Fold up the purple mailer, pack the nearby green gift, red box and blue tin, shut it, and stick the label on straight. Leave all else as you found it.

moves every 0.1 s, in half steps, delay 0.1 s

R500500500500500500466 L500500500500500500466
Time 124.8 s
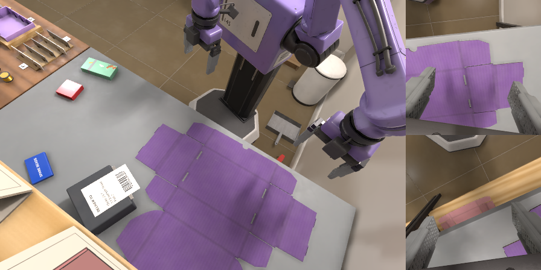C562 R508627378500600501565501424094e484547455 L578618298500600500565500424094e563544378

R481512510499506499500 L476510509500504500500
R452528524497514497500 L440524519501508501500
R425546540496522496500 L403538532501512501500e489504525
R407556548494526498500 L383546538504514501500e500498524
R401560551494526498500 L375548542503516503500e504496520
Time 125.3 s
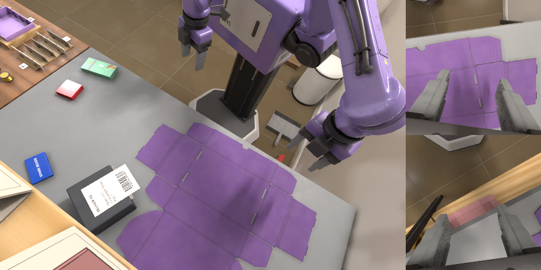C562 R499633383501600499558498419060e480548461 L566623301500600501561501421060e562544381

R404560551494528498500 L375548542503516503500e506496511
R404560551494528498500 L375550542503516503500e514492499
R403560553494528498500 L374550540503516503500e513494488
R419548543496522496500 L372548542504516504500e513496477
R449530527 L372548542504516504500e507500468
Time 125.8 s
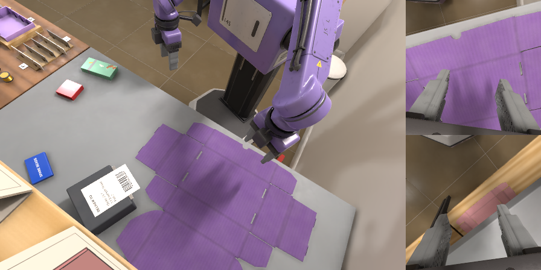C562 R480644393503600494542494410060e471551471 L542633309500600503552503415060e563543381

L374550540503516505500e495506466
R495504503 L374550540503516505500e488512460
L375550539503516505500e476518460
L374550540504516504500e473524455
L396540533503512503500e478522459
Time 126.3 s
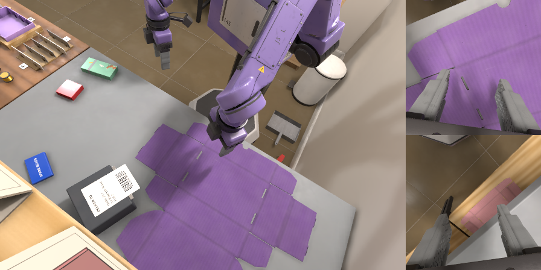C562 R477646394503600494540493409060e470552472 L518643317498600506543506410060e560546374

L432526523e488514471
L468510509500504503500
hold
hold
hold
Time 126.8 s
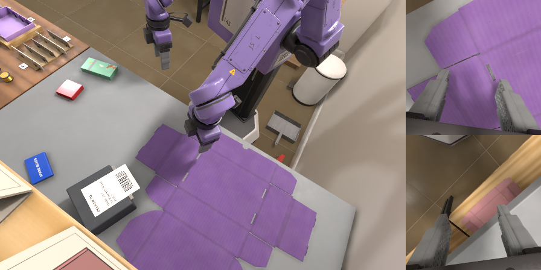C562 R477646394503600494540493409060e470552472 L510646320497600506539507408060e559548370

hold
B505500505
B518500519
B535501536
R497504492 L498506493 B546502548
B547502548
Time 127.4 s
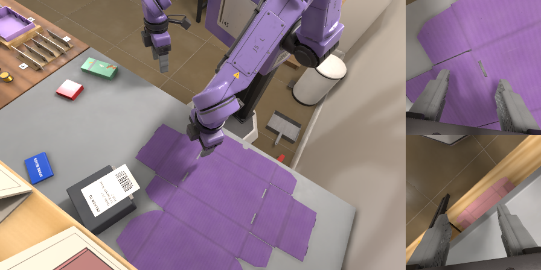C562 R474645384503600493546493411060e460552457 L511645311496600506545507411060e556548362

B539501539
R504496504499500501500 B522501522
B507500513
R502496510 L501494508 B499500517
L502496504 B499500533
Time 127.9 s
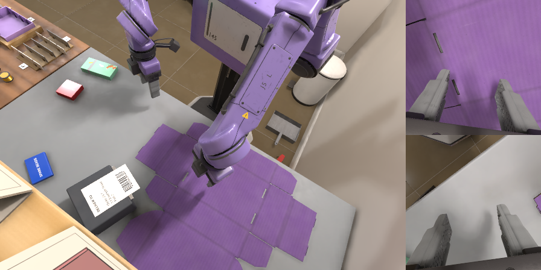C562 R471646365504600494554493416060e451552440 L515646296496600506554507416060e556548354

R500500497 B500500549
R501502493 L502504494 B500500562
B500500571
L503498503500498500500 B500500577
R503498503 L503498503 B500500578
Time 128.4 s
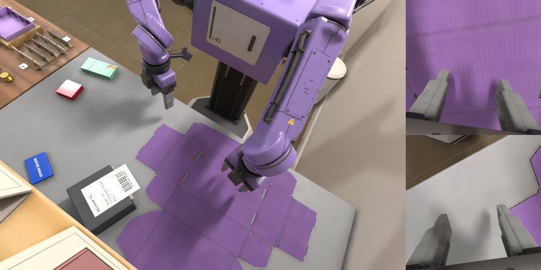C562 R485646350505600495569493428060e452552418 L542646292495600505569507428060e572548357

B500500576
B500500568
B500500558
L499498501 B500500544
B500500529
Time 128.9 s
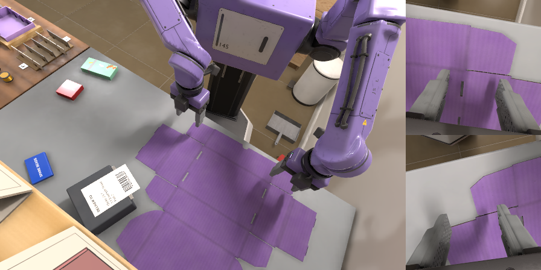C562 R506646336506600496584493447060e457552396 L575646293494600504584507447060e587548363

R497500500
R496500502 L494500500500502500500
R496500502
L497500500
hold
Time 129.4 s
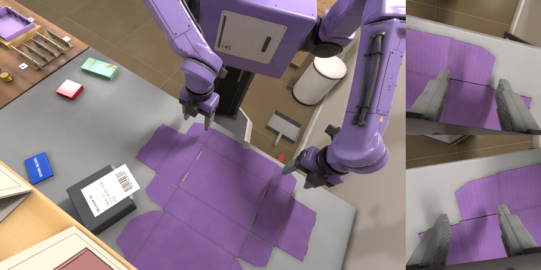C562 R508646335506600496586493450060e457552394 L579646294494600504586507449060e589548363

hold
L500500500
hold
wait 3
Le508498499
Le540494490
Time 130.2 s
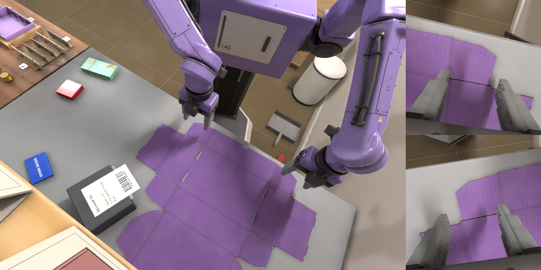C562 R508646335506600496586493449060e457552394 L578646294494600504586507449060e589548363

Le577492482
Le605494475
Le617502470
Le620510467
Le621522466
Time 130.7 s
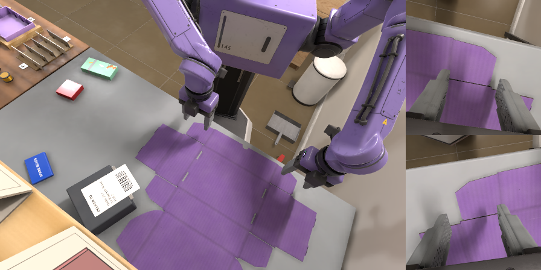C562 R509646335506600496586493449060e457552394 L579646294494600504586507449060e606547359

Le618534466
L500500500e615546463
Le612558463
Le607568461
Le600578463
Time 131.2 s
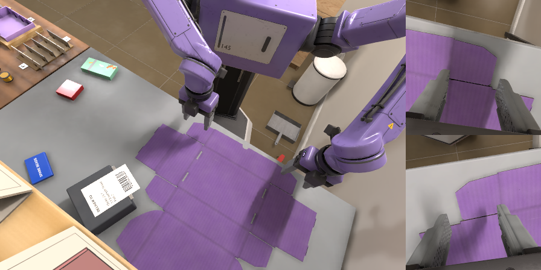C562 R508646335506600496586493449060e457552394 L578646294494600504586507449060e629556352

Le583576466
L503498497
hold
hold
L499500501
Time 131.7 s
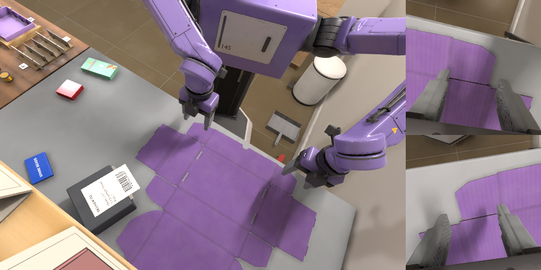C562 R509646335506600496586493449060e457552394 L579646293494600504586507449060e639565348

hold
hold
R503530497 L504530498
R505556494 L507556495500498500500e505524483
R505570494 L507570495
R504564496 L504564496
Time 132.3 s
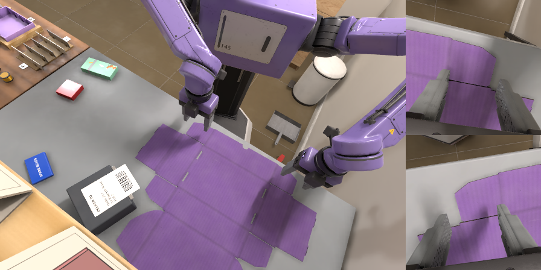C562 R509650335506600496586493449060e459553391 L579650293494600504586507449060e639568346

R501548499 L501548499
R500532503 L500532503
R499520501 L500518503
hold
hold
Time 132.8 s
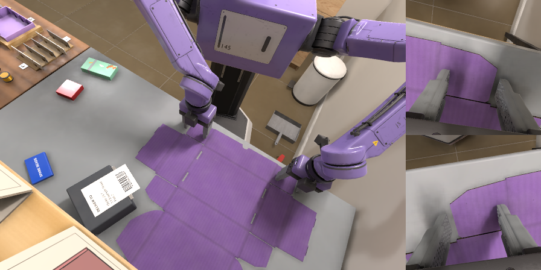C562 R509659334506600496586493449060e460555387 L579659293494600504586507450060e639570344

hold
L500500500
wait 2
R500502500 L500504500
R500506500 L500506500
hold
L500506500
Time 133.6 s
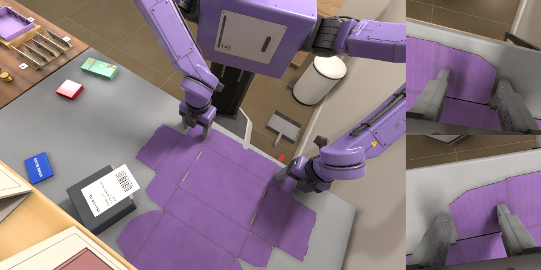C562 R509659334506600496586493449060e460555387 L579659293494600503586507450060e639570343

hold
hold
R507502495 L492504503
R512500489 L485500505
R515500489 L483500507
R508500494e498506493 L486500509
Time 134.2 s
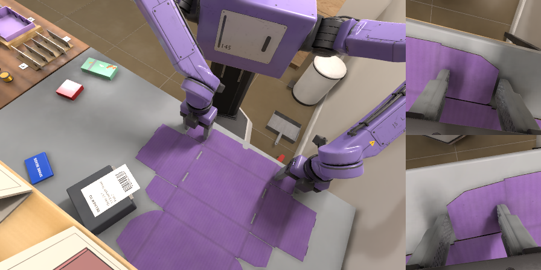C562 R510659333506600497586493450061e462555386 L578659293495600503586506450060e637569343

R493500507500496500500 L489500525501496501500
R481500521499492499500 L482500548500492503500
R467500537499486499500 L475500577500486503500e510478522
R460500548499484499500 L470500594500484503500e509474526
R459500549500482497500 L469500598503482503500
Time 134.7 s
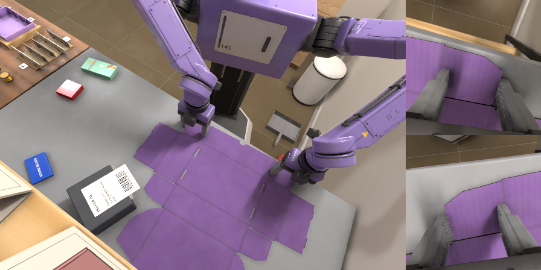C562 R506659338505600497589494455061e457555389 L576659302495600502589506455061e638566346

R464500543500484497500 L471500587503484503500
R476500530 L480500562
hold
hold
L493500507
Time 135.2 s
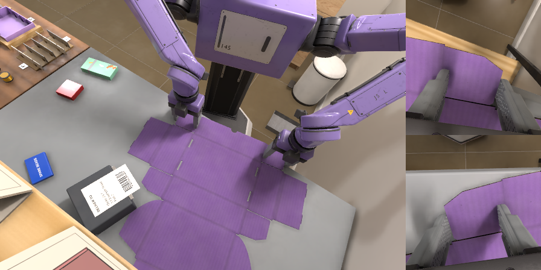C562 R501659343505600497592494461061e451555395 L573659313495600502592506461061e638562350

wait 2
R506500500 L493500502
R505500497 L496500499
R507492495 L494492498
R507482495 L493482499
R507468495 L490468502
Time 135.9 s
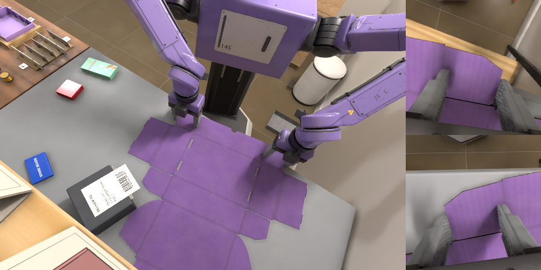C562 R501659343505600498592494461061e452555395 L573659312495600502592506461061e638562350

R512454495 L488454505
R521442492e500492518 L478442510e504486517
R533434487498500496500e505490512 L466434515
R548432479497500495500e510490506 L452432521502500507500
R562436475496500489500 L436438527505500512500
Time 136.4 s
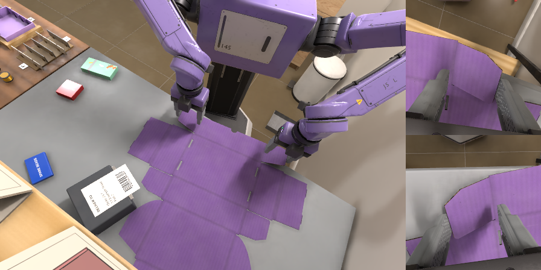C562 R504648341506600498592494461061e452553398 L569648314495600502592506461061e637559353

R576448468492500479500 L424448532508500521500
R586462463488500471500 L414462537512500529500
R591482460483500461500 L407484538517500539500
R591504460480500456500e478532470 L407506538520500544500
R579534465480500453500 L421534532521500545500
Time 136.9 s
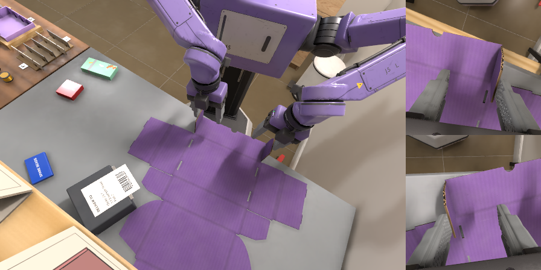C562 R520640335522597490589476462060e454553395 L554640321477597509589525462060e636559352

R559558472482500454500 L442558523520500544500e535574454
R532574485485500463500 L469572510517500539500e540578458
R511564494487500470500 L489566504512500532500e542572468
R499546504 L503546500
R492524506497500492500 L508524499503500508500
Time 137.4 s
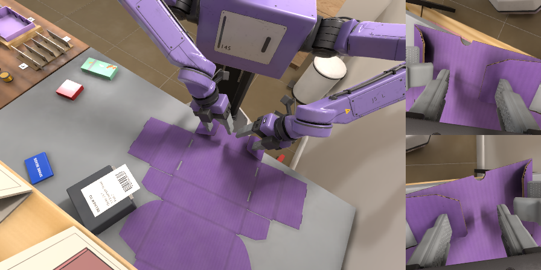C562 R527651331544588481581452466060e447562390 L547651323455587519580549466060e642571345

R489494506505500510500 L511492496495500490500
R483464507512500526500 L517464493490500472500
R468444515517500539500 L533444487482500460500
R451438516517500544500 L544438475480500456500
R431456484515500537500 L536456438485500463500
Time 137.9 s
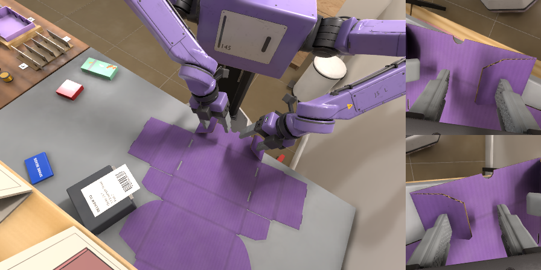C562 R522646333531594487587466463060e451557393 L551646321469594513587533463060e638563349

R417478443513500528500e510504485 L516480400490500472500e441486482
R405504408510500519500e496528462 L502504368493500481500e431516455
R397522393508500515500e493540451 L494522353495500485500e428532442
R393532395505500512500e494544449 L498532351495500488500e427542441
R392534399504500514500e497546449 L502536355494500489500e426550442
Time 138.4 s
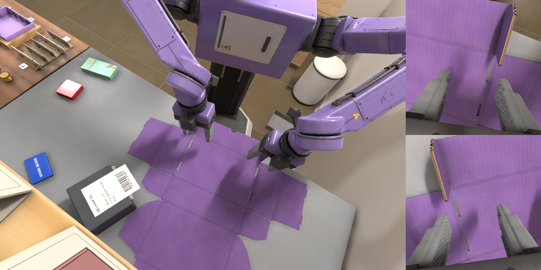C562 R505645319517598494591482462060e452560387 L553645299484598508591518462060e626564342

R391538403504500514500 L505538355492500488500e424560444
R389540402504500514500 L506542354492500488500
R388542401505500512500 L506542351492500488500
R394542406504500511500 L505544358494500489500
R423544430502500510500 L502544398494500492500
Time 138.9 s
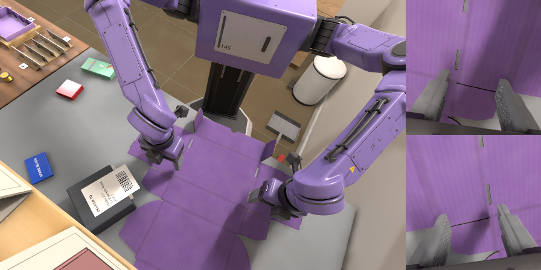C562 R484653300509600497592490461060e452570377 L554652270492600505592510461060e610578332

R459544459 L498546442
R489536482 L496538480
R502524494 L494526498
R510514495 L490514505
R512508495 L486508507
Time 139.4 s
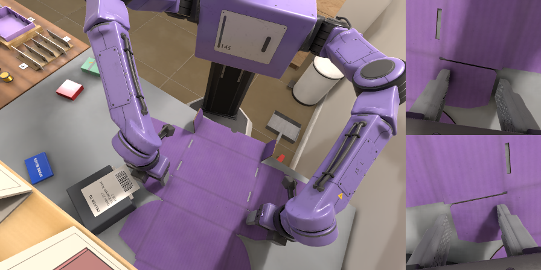C562 R480659295506600497592493462060e454575372 L553659264494600503592507461060e604585329

R511504494
R508500497 L492502503
R505492497 L494494500
R505482497 L494482500
R508468497e498492506 L492468503
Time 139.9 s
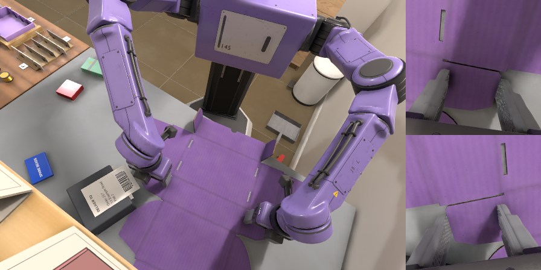C562 R480659294506600498592494461061e455575372 L553659264494600502592506461061e603584329

R514454496e500488506 L489454506
R522440493 L478440510
R533432487 L466432515
R548430481497500495500 L450432520503500505500e484482512
R562436475496500489500 L436436527505500510500e481488510
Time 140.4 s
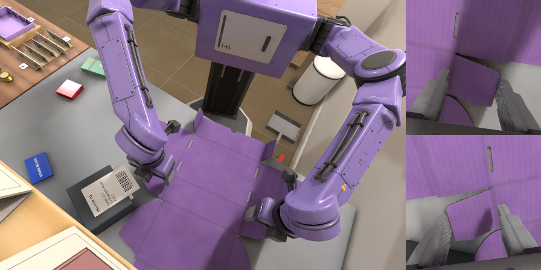C562 R484648293505600497592494461061e458572372 L549648265494600502592506461061e601580331

R576446468492500479500 L424448532508500521500
R586460463488500471500 L414462537512500529500
R591482460485500463500 L407482538517500539500
R592504459482500457500 L407504538520500544500
R579532465482500454500 L421534532521500545500
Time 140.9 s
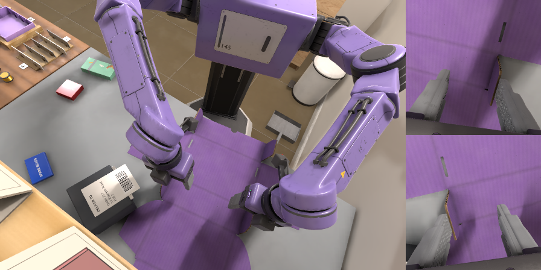C562 R499640287523597490589475462060e461572370 L533640272477597509589525462060e599580331

R561558474482500454500e454554494 L440558522520500544500
R532574485485500463500e445560499 L468574512517500539500
R511568494487500470500 L487568502513500530500
R497546500 L503546500507500519500
R493524505 L507524498502500507500
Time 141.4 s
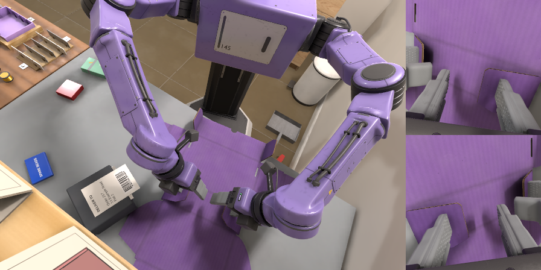C562 R506651283544588481581452466060e452582370 L526651275455587519581549466060e604589328

R490492505505500510500 L511492496495500490500
R485464508512500526500 L517464493488500474500
R468444515518500540500 L533442487483500461500
R452432524518502546500 L550432483482500454500
R444428539518500546500 L564428487480500453500
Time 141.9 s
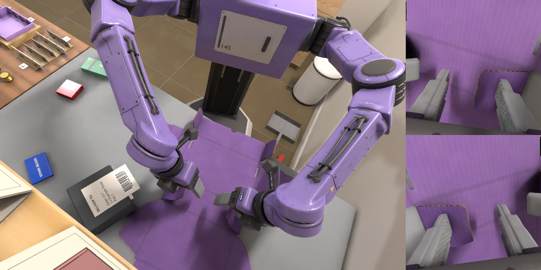C562 R502646285531594487587467463060e457576370 L531646273469594513587534463060e601583330

R448428547518500543500 L571430496482500457500e499442526
R461446541513500533500 L555448501485500468500
L534468504
hold
hold
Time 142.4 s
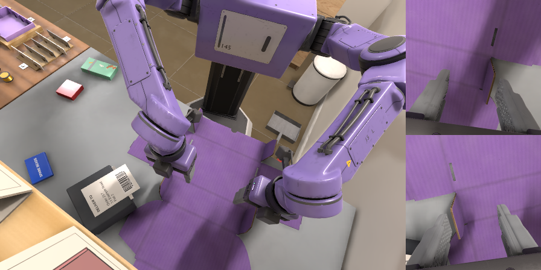C562 R495636292511599495591488461060e462568373 L540636273488599504591513461060e601575334

L501500499
hold
hold
hold
R507502504500492494476 L504502525497516497480
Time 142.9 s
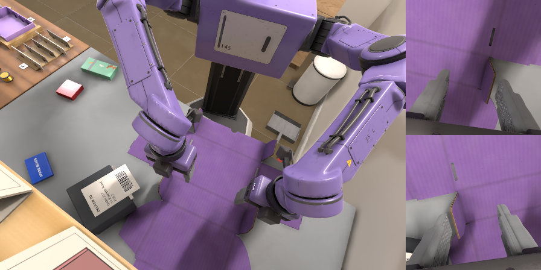C562 R495636292511599495591488461060e462568373 L540636273488599504591512461060e601575334

R513502506498484490500 L509502550493532496500
R521504513498476487500 L515502577488546495500
R525502514496472486500 L515500588487550494500
R525504517498470485500 L517500592487552494500
R525506514498470485500 L518502591488552495500e561466527
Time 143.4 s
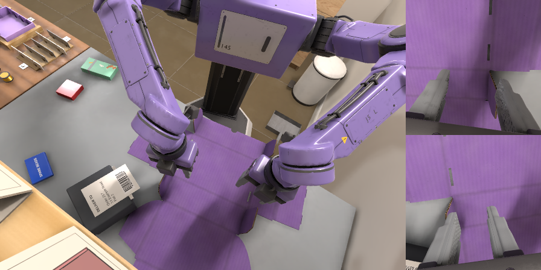C562 R499637294519598496595481475036e459569373 L543637285492600500579506438040e610566338

R524506516498470485500 L518504591488552495500e560472526
R524506516498470485500 L518502591488552495500e558478525
R525504517498470485500 L517502592488552495500e551478527
R526506515498472485500 L516500591487554494500e548482527
R533510511498472485500 L516502591487552494500e546484527
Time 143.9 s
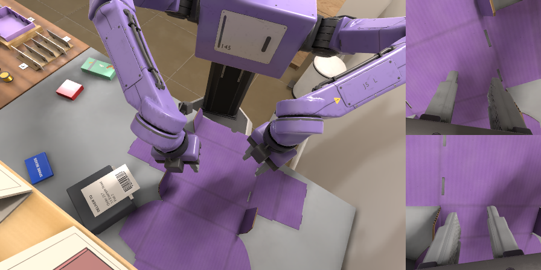C562 R503638297529596499595471494036e455573374 L546637303494600493552497415040e622561344

R544516507499474483500 L517502590488552492500e544486526
R561524503499476483500 L517502590487552494500e543488524
R576532498502478483500 L517502590487552494500
R585538495502478483500e527544460 L517504590487552494500
R589540493502478483500e534548458 L515504588488552495500
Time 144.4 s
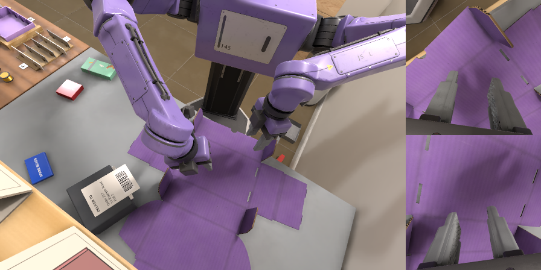C562 R515643297539592505591460510036e457578369 L549637320495599486520487403040e630559349

R589540493502478483500e537552458 L513512579490552494500
R589540493502480483500 L510522565490552494500
R590540494503480481500 L505546537488552492500
R585540495502480483500 L498566511487552494500
R562538496 L494584492487552494500e492540458
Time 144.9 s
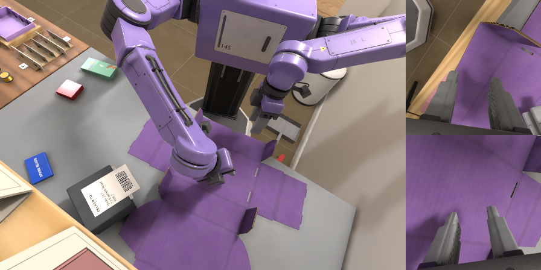C562 R532650296548586513584450522036e465588361 L551643331493598480485479403040e633560349

R535538496501492493500 L492588485488550495500
R514534499 L494584489491536498500
R503528500 L495574493
L495550490497508500500
L493522483
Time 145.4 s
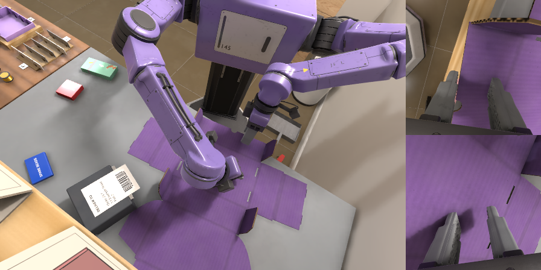C562 R537656295551585515581447524035e468592359 L550658329490597476463474411040e630567342

L493494481
L493474483
L493456481e512494508
L491444476
L487440470
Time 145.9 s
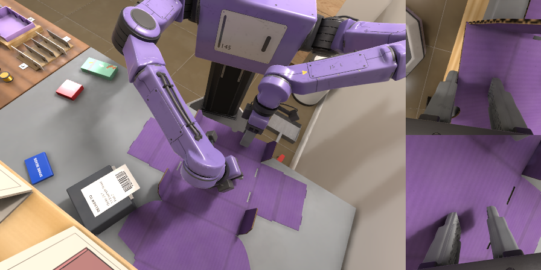C562 R536656295550585514581448525036e468592359 L549655327490597477462475411041e631567342

R502512504 L483438461
L479444452
L477456448499500501500
L482478457504500498500
L488500471511500496500
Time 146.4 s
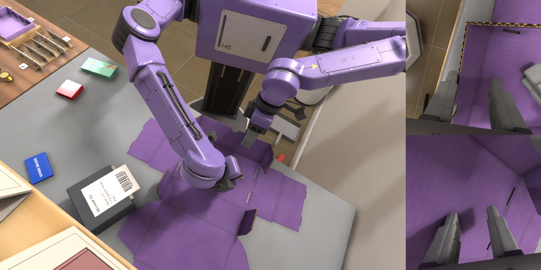C562 R536656295550585514581448525036e468592359 L546645320490597478462476411041e630565343

L495510485
hold
hold
hold
hold
L498502496500500500460
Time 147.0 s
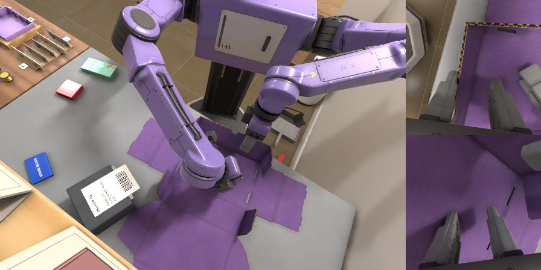C562 R536656295551585514581448525036e468592359 L545646319492598482461481410040e628566342

hold
hold
hold
R503502505
R503486505
R486470498504506504500
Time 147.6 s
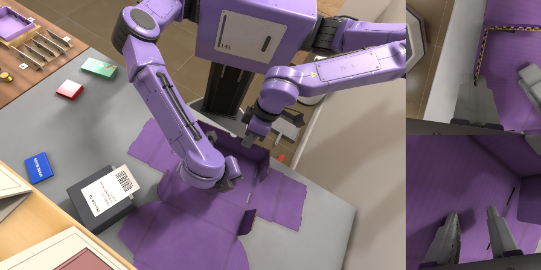C562 R536656295550585514581448525036e468592359 L545646318492598482461480410002e628566342

R454460489508516515500
R419454474511528523500 L500502497508498497500
R400454468515534532500 L497500492522498490500
R394454465516538533500e509474505 L495500488534498485500e465520477
R392454466515538534500 L493500486540500482500
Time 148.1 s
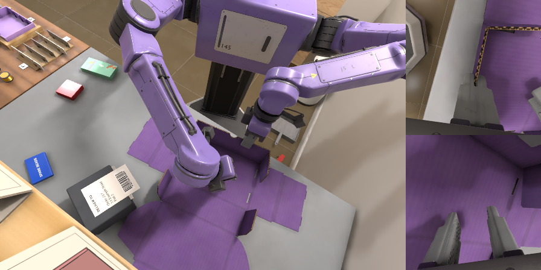C562 R525648292542590513590457510036e468586361 L545646317494599487461486409002e626567340

R390456467515538534500 L495502488534500485500
R390454467515538534500
R391456473515538534500
R391458478515538534500
R389470496516538536500
